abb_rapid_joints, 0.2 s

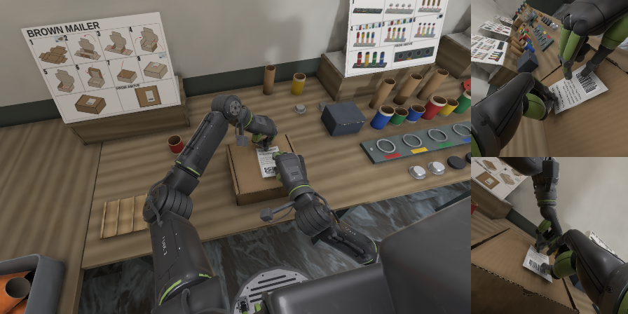R joints 10 7 -53 127 -50 -76 47, 435 -15 115, 67 -2 -74, 74 -1 67, 9, tips 15 30 125, 15 65 126, 6 43 74, -10 40 66, -21 39 60. L joints 62 17 -52 75 83 -78 -46, 524 -6 97, 4 -6 -100, 2 100 -6, 0, tips 15 -49 117, 26 -49 125, 6 -37 118, -10 -42 60, -21 -40 55. Torso joints 382. Base. Camera 82 173 686, 58 -10 -81, -21 -98 -3
T_ROB_R: MoveAbsJ [9.8,6.7,-53.3,127.3,-49.6,-75.7,46.9], vmax, fine, tool0;
T_ROB_R: g_MoveTo 9.3;
T_ROB_R: Set_thumb [15.4,29.6,124.7];
T_ROB_R: Set_index [15.1,64.5,125.8];
T_ROB_R: Set_middle [6.4,43.3,73.8];
T_ROB_R: Set_ring [-9.9,40.3,66.0];
T_ROB_R: Set_little [-21.1,39.4,59.5];
T_ROB_L: MoveAbsJ [62.3,16.6,-52.4,75.4,83.0,-77.8,-46.3], vmax, fine, tool0;
T_ROB_L: g_MoveTo 0.0;
T_ROB_L: Set_thumb [15.5,-48.9,116.8];
T_ROB_L: Set_index [25.9,-49.5,125.4];
T_ROB_L: Set_middle [5.5,-36.8,118.2];
T_ROB_L: Set_ring [-10.2,-41.5,60.1];
T_ROB_L: Set_little [-21.3,-39.7,54.8];
Set_torso [381.7];
Set_base [0.0,0.0,0.0];

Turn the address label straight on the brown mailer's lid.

T_ROB_R: MoveAbsJ [9.6,7.0,-53.2,127.2,-49.5,-75.3,47.2], vmax, fine, tool0;
T_ROB_R: g_MoveTo 9.4;
T_ROB_R: Set_thumb [15.2,29.7,124.7];
T_ROB_R: Set_index [14.9,64.9,125.7];
T_ROB_R: Set_middle [6.3,43.4,73.8];
T_ROB_R: Set_ring [-9.9,40.2,65.6];
T_ROB_R: Set_little [-20.9,39.4,59.6];
T_ROB_L: MoveAbsJ [61.7,16.6,-53.0,75.1,82.6,-77.8,-46.6], vmax, fine, tool0;
T_ROB_L: Set_thumb [10.0,-43.0,118.1];
T_ROB_L: Set_index [29.0,-56.0,127.3];
T_ROB_L: Set_middle [-0.6,-50.6,126.8];
T_ROB_L: Set_ring [-10.6,-41.3,59.2];
T_ROB_L: Set_little [-20.8,-39.7,54.9];
Set_base [0.0,-0.1,0.0];
